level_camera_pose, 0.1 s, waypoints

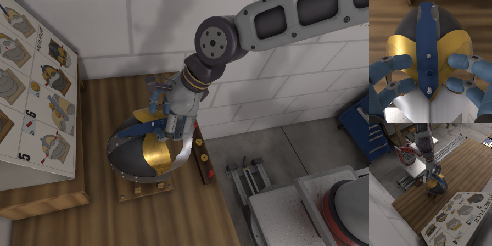R 10 452 286, -36 93 -9, -27 0 96, 44, tips 19 -30 131, 18 30 131, -18 30 131, -18 -30 131. Base. Camera 702, 13 83 54, 99 -15 0
R502613321464593491473500596044t500500500i500500500m500500500r500500500 B500500500

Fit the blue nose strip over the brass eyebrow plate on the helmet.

R502613321466593491473500596044t500501500r500501500
